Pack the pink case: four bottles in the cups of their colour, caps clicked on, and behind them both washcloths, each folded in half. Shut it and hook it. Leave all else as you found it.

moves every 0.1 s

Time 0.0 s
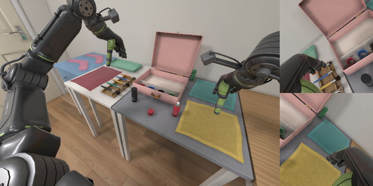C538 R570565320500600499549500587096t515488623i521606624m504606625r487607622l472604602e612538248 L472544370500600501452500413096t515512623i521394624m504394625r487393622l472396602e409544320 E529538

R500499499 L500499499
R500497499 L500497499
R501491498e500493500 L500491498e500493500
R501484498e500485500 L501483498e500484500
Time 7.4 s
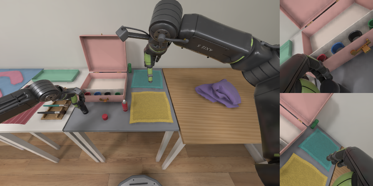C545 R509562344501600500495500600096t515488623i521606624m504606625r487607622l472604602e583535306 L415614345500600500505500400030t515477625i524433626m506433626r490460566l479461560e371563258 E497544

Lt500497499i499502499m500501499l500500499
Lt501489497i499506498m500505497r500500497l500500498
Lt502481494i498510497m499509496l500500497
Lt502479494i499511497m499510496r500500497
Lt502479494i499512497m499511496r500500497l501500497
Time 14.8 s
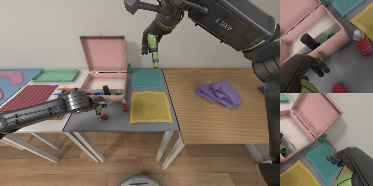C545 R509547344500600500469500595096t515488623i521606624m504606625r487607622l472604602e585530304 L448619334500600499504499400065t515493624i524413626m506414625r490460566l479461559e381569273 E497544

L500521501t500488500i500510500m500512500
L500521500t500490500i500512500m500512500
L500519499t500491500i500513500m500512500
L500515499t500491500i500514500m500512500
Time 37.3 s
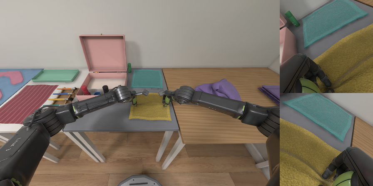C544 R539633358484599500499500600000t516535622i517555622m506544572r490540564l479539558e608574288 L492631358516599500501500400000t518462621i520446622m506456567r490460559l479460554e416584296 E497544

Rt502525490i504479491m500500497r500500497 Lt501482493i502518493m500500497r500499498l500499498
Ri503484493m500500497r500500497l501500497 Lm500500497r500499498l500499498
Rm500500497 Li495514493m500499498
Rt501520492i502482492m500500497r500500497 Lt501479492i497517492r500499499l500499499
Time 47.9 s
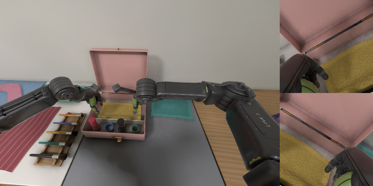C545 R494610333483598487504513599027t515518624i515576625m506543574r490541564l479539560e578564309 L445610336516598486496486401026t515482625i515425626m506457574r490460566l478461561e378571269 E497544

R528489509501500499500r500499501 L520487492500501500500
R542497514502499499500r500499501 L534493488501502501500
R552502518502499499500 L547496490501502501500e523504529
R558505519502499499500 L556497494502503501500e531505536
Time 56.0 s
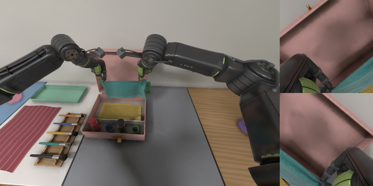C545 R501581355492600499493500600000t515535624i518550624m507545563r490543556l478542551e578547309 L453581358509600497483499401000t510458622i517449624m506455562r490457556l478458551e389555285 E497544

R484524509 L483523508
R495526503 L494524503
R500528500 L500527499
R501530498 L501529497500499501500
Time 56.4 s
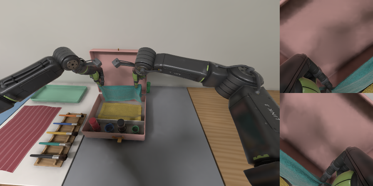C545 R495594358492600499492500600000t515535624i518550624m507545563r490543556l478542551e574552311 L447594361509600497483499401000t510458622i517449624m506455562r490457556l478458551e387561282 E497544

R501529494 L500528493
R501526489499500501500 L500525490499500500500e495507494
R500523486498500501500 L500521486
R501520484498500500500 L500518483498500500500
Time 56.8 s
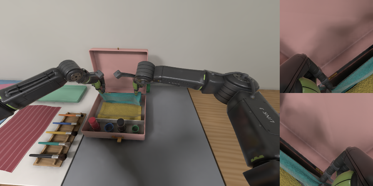C545 R494604354491600497492502600000t515535624i518550624m507545563r490543556l478542551e575558310 L446604357509600496484498401000t510458622i517449624m506455562r490457556l478458551e385563279 E497544

R501518483498500500500 L500516482498500500500
R501518483498500500500 L500517483498500500500
R501517483497500500500 L500516484497500500500
R500517484497500500500 L500516483497499501500
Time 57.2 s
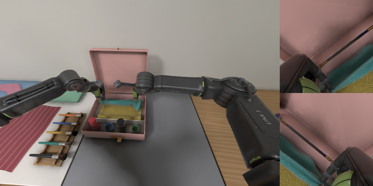C545 R494612347491599494492505600000t515534624i518550624m507545563r490543556l478542551e576562310 L446612350509599493484494401000t510458622i517449624m506455562r490457556l478458551e382566276 E497544

R500516484497500500500 L500515483497500501500
R501515484497500500500 L500514484497500500500
R501514485497500500500i504477488 L500513485497500500500
R500514485496500500500 L500514485496500501500
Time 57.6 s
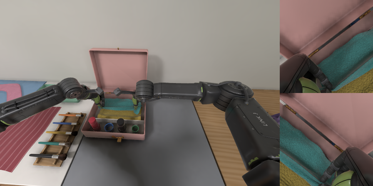C545 R494618341491599491492509599000t515534624i518550624m507545563r490543556l478542551e577565309 L446618344509599489484491402000t510458622i517449624m506455562r490457556l478458551e380568273 E497544

R500514485496500500500 L500513486496500501500
R501512487497500500500t504531487 L500511487497500500500
R501507491 L500507491498500500500
R501502496499500500500
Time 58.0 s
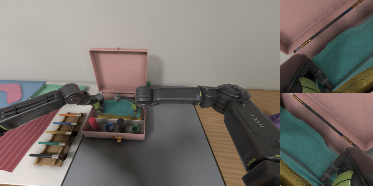C545 R493623336491599486492513599000t514534625i517550624m507545563r490543556l478542551e577568309 L445623339508598484484486402000t510458622i517449624m506455562r490457556l478458551e379569271 E497544

Ri505476488
hold
Ri505477488 Lt508477490i504521489
Rt503521492i503488494m500500503r500499502l500499501 Lt507487494i502511494m500500502r500501502l501501501
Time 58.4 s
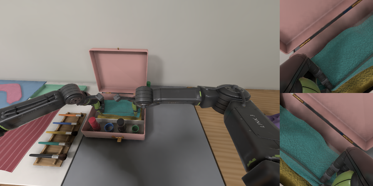C545 R493624335491599485492514599000t514534625i517549624m507545563r490543556l478542551e577568309 L445624338508598484484485402000t510458623i517449624m506455562r490457556l478458551e379569271 E497544

Rt501501498i499509500m500499506r500498507l501499502 L501498499t505507500i499492500m500501507r500502506l501501503
R501498499t500486499i497524501m500499510r500498506l501498507 Lt505522502i498478502m500501510r500501506l501503506
R501496499t500481500i493526500m500499508l500498505 L501495500t504525502i497474502m500501508r500502508l501502507
R500485500t500482501i495520500m499500506r500500502l500499503 L501487500t501519502i498482502m500500505r500501505
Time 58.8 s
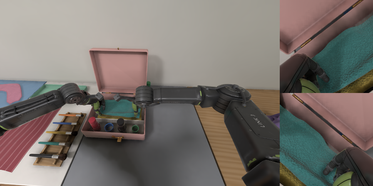C545 R494622335491599485492514599021t515522624i516572625m507543573r490540562l478539557e577568309 L445622339508598484484485402022t515478624i515427625m506456572r490460564l479461558e379569271 E497544

R500474499t500493500i498507500r500500502l500500502 L502478499t500507500l500500502
R501467498m500500501r500500502 L502472499m500500502r500500501l500500501
R502464499r500500502 L501470499
R507465500501500499500r500500502l500500501 L501471500e500488503
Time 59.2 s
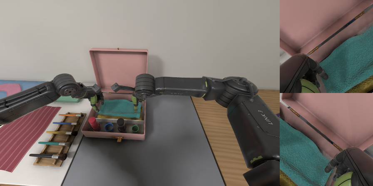C545 R494608336491599486492514599027t515518624i514576625m506543574r490540564l478540558e577561310 L445611339508598484484486402027t515482624i515424626m506456574r490460566l479461559e379566272 E497544

R514468500503500498500 L501477500e500488503
R529471501507500496500 L502488499504501502500
R541475502510501494500r500500501l501500501 L502499497508503504500
R538484502508501495500 L502504497510503505500
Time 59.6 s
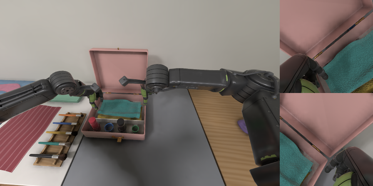C545 R507596337497600497494503600027t515518624i514576625m506543574r490540566l479539559e585553307 L445607338504600492482493402027t515482624i515424626m506456574r490460566l479461559e378563271 E497544

R529494501505500496500 L502506497510503505500
R516499501 L501504498507502504500
hold
hold
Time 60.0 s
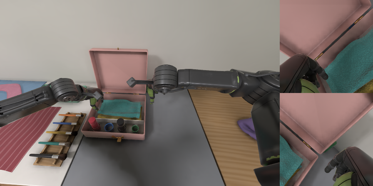C545 R513596338500600500494500600027t515518624i514576625m506543574r490540566l479539560e591552304 L445609339499600500480500402027t515482624i515424626m506456574r490460566l479461559e377564270 E497544

hold
hold
R501499499
R502499499 L502499499
L503499499
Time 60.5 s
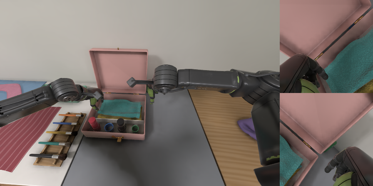C545 R513596338500600500494500600027t515518624i514576625m506543574r490540566l479539560e591552304 L445609339500600500480500402027t515482624i515424626m506456574r490460566l479461559e378564270 E497544

R502500499
L501498499
R501499499
hold
Rt500500501i501501501m500500501
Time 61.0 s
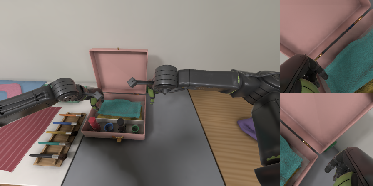C545 R514596338500600500494500600027t515518624i515576625m506543574r490540566l479539560e592552304 L446609338500600500480500402027t515482624i515424626m506456574r490460566l479461559e378564270 E497544

Rt500493502i501509502m499501512
Rt500483501i504519501m498512532
Rt500475499i507522499m499540547
Rt500477497i506520497m500558538
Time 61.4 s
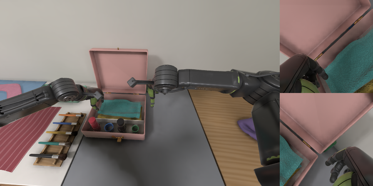C545 R514596338500600500494500600056t515503626i518593627m505554607r490540566l479539560e592552304 L446609338500600500480500402027t515482624i515424626m506456574r490460566l479461559e378564270 E497544

Ri505513497m502547518
Rm502528503
Rm501511500
Rt500499500m500506500
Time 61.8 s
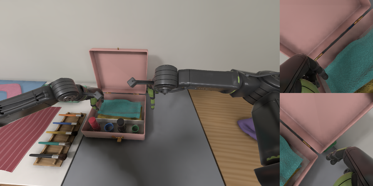C545 R514596338500600500494500600096t515489623i523606624m507604625r490540566l479539560e592552304 L446609338500600500480500402027t515482624i515424626m506456574r490460566l479461559e378564270 E497544

hold
hold
hold
R513499506t500508501i501494501m500495500
R526499516500499501500t500517501i501483501m500488500
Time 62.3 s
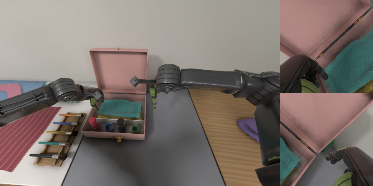C545 R516596339501600500494500600096t515489623i523605624m506605625r490540566l479539560e594552303 L446609338500600500480500402027t515482624i515424626m506456574r490460566l479461559e378564270 E497544

R533500530500497503500t500516501i500484501m500488500
R535501542500495503500t500513500i500487500m500488500
R529502552500494503500t500514500i500487500m500488500
R518503558500494504500t500513500i500487500m500488500
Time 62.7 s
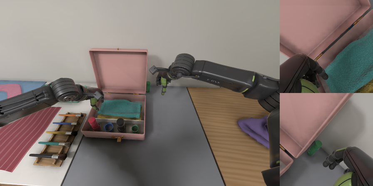C545 R530597360496600498486501599060t515511624i524583625m506588625r490540566l479539560e602554297 L445608339499600500480500402027t515482624i515424626m506456574r490460566l479461559e377564270 E497544

R505504560500495504500t500507500i500495500m500488500
R493505560501495504500t500504500i500496500m500495500
R478507553501495504500i500498500m500495500
R468509543501495503500i500498500m500499500
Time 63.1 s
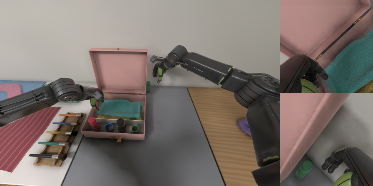C545 R525601385490599497478501598046t515517624i524577625m506579625r490540566l479539560e590557304 L446609338499600500480500402027t515482624i515424626m506456574r490460566l479461559e378564270 E497544

R467508527501497502500t501511499i499494500m500494499r500500498l500500498
R472505513501498502500t500504500i500498500m500498500r500500499l500499500
R483502504t501512498i499493499m500493499r500500498l500500498
Rt500494500i500503500m500501500r500500501l500500501
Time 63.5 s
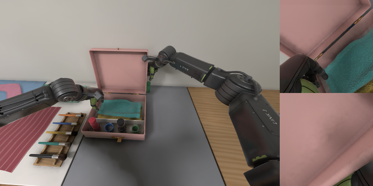C545 R516603390488599497475500597036t515524624i523573625m506575625r490540565l479539559e578558310 L446609338500600500480500402027t515482624i515424626m506456574r490460566l479461559e378564270 E497544

L501499499
R500499499500500500500t499492501m500503501
R500499499
R500500498
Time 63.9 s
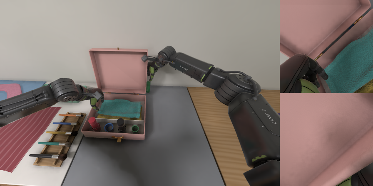C545 R516603391488599497475500597044t515518624i523576625m506576625r490540566l479539560e577558310 L446609338500600500480500402027t515482624i515424626m506456574r490460566l479461559e378564270 E497544

R500507498
R500515498
R500520498
R500521498
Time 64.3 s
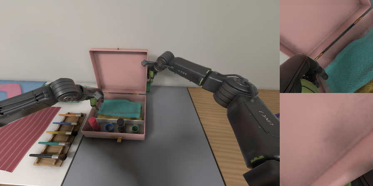C545 R515609390488599497475500597044t515518624i523576625m506576626r490540566l479539560e577561310 L446609338500600500480500402027t515482624i515424626m506456574r490460566l479461559e378564270 E497544

R501519498
R501515499
R501508499
hold
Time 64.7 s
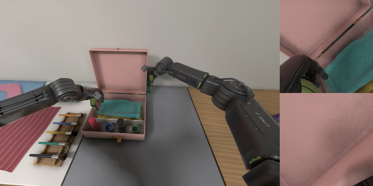C545 R515616390488599497475500597044t515518624i523576625m506576626r490540566l479539560e577564309 L446609338500600500480500402027t515482624i515424626m506456574r490460566l479461559e378564270 E497544

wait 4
R500498499
hold
hold
hold
Rt500512500i500488500m500488500
R501500499
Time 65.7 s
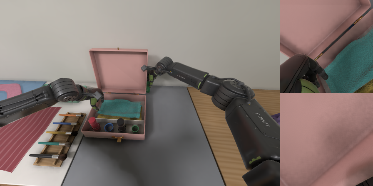C545 R515616390488599497475500597040t515519624i523574625m506574626r490540566l479539560e577564309 L446609338500600500480500402027t515482624i515424626m506456574r490460566l479461559e378564270 E497544

R501499499t500512500i500488500m500487500
Rt500502499i500499499m500498499
Rt501509498i500497499m500496498r500500498l500500499
Rt502518494i499494497m500493496r500500497l501500497
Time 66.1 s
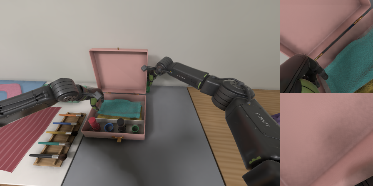C545 R515616390488599497475500597024t515527624i524566625m506566625r490540566l479539559e577564309 L446609338500600500480500402027t515482624i515424626m506456574r490460566l479461559e378564270 E497544

Rt502520494i499491498m500491496
Rt502520494i499489497m499489496r500500497
Rr500500497l501500498
Ri498489497l500500498
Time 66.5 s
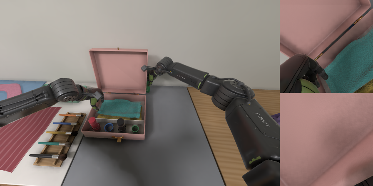C545 R515616390488599497475500597021t515529624i524565625m506565625r490540562l479539556e577564309 L446609338500600500480500402027t515482624i515424626m506456574r490460566l479461559e378564270 E497544

Rr500500497l500500498
R501497499m500491496l500500498
R502491499
R504484497i499490497r500501497l500501498
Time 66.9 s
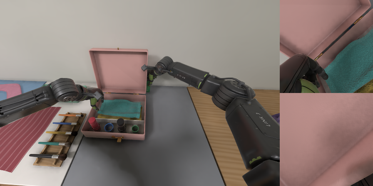C545 R516615390488599497475500597022t515529624i523565625m506565625r490540559l479539554e577564309 L446609338500600500480500402027t515482624i515424626m506456574r490460566l479461559e378564270 E497544

R510481489500499500500
R516481479500497500500
R514481467500496500500t501520493r499501499l500501499
R509481457500495500500
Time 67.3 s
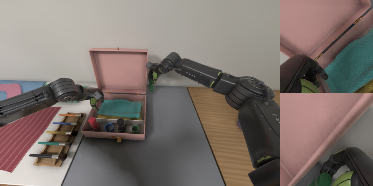C545 R520607381488599497472499596021t515529624i524565625m506565625r490541557l478541552e588560305 L446609338500600500480500402027t515482624i515424626m506456574r490460566l479461559e378564270 E497544

R503482452500494500500
R498483451499493500500r500501499l500501499
R495484450499493500500
R492485450499492500500
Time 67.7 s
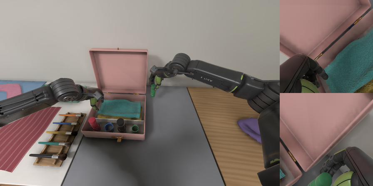C545 R520600361489599496463499593021t515529624i524565625m506565625r490542556l478542551e600558299 L446609338500600500480500402027t515482624i515424626m506456574r490460566l479461559e377564270 E497544

R489487451499492500500
R487488451499492500500
R485490452499493500500
R482492452499493500500
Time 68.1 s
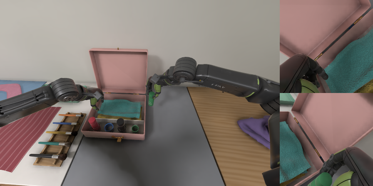C545 R514595339489599495452499588021t515529624i524565625m506565625r490542556l478542551e604556296 L446609338500600500480500402027t515482624i515424626m506456574r490460566l479461559e377564270 E497544

R479495453499493500500e496494504
R476497455500493500500
R472501459500494500500
R469506464499495500500
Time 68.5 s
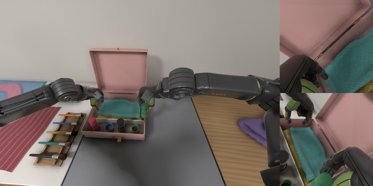C545 R506594322490599494445499583021t515529624i524565625m506565625r490542556l478542551e599554299 L446609339500600500480500402027t515482624i515424626m506456574r490460566l479461559e378564270 E497544

R472508475499496500500
R479507485499497500500
R489504492
hold
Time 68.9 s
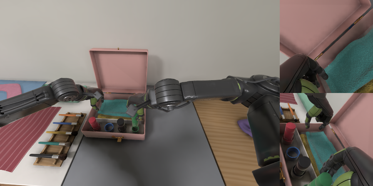C545 R494597312490599492440500580021t515529624i524565625m506565625r490542556l478542551e591556305 L446609338500600500480500402027t515482624i515424626m506456574r490460566l479461559e378564270 E497544

R501499499
hold
hold
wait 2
R501500500
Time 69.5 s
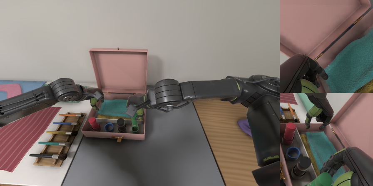C545 R494597312490599492440500580021t515529624i524565625m506565625r490542556l478542551e590556305 L446609338500600500480500402027t515482624i515424626m506456574r490460566l479461559e378564270 E497544

R501500500501500500500
hold
hold
R500500499
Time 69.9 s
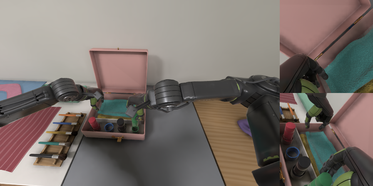C545 R494598313490599493440500580021t515529624i524565625m506565625r490542556l478542551e590556305 L446609338500600500480500402027t515482624i515424626m506456574r490460566l479461559e378564270 E497544

R501508499500500501500
R501517499501500502500
R501521498
R501520498
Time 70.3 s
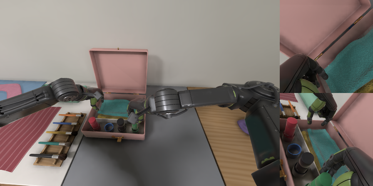C545 R494605312489599494440498580021t515529624i524565625m506565625r490542556l478542551e591561304 L446609338500600500480500402027t515482624i515424626m506456574r490460566l479461559e378564270 E497544

R501514499
R501508500
R501505500
R501505499t502519494i498489497m500491497r500501500
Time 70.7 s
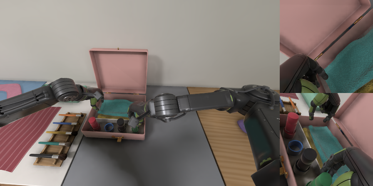C545 R494609313489599494440498580021t515529624i524565625m506565625r490542556l478542551e592564303 L446609338500600500480500402027t515482624i515424626m506456574r490460566l479461559e378564270 E497544

R501505499
R501505499
R501505499
R501505499
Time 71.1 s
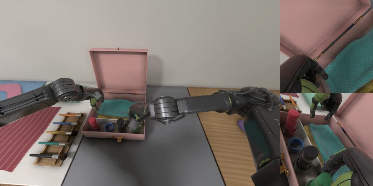C545 R495612313489599494440498580022t515529624i524565625m506565625r490543556l478542551e592566303 L446609338500600500480500402027t515482624i515424626m506456574r490460566l479461559e378564270 E497544

R500505499
R500505499
R500505499
R501504500
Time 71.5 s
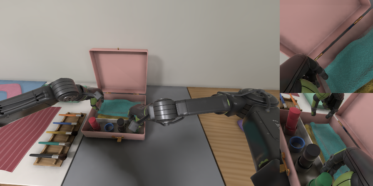C544 R494614313488599494440498580021t515529624i524565625m506565625r490543556l478542551e592567303 L446609339500600500480500402027t515482624i515424626m506456574r490460566l479461559e378564270 E497544

R501504499
hold
hold
E502501
E519506
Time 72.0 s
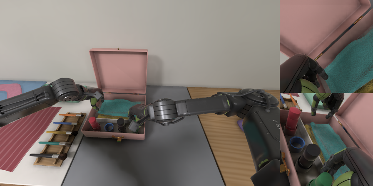C545 R494614313488599494440498580021t515529624i524565625m506565625r490543556l478542551e592567303 L446609339500600500480500402027t515482624i515424626m506456574r490460566l479461559e378564271 E497544

E546515
E573523
E582526
E568522
